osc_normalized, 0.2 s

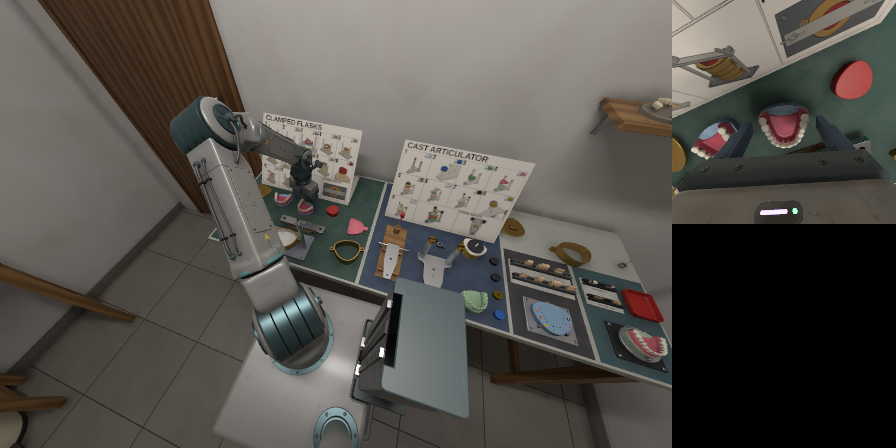R 238 -484 42, 0 1 -100, -94 35 0, 91. Base. Head -74 54. Camera -56 79 733, 17 -57 -80, -96 -28 0

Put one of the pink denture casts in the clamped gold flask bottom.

[-0.004, -0.001, -0.074, 0.000, 0.000, 0.000, -0.65, 0.000, 0.000, 0.000, 0.000, 0.000]
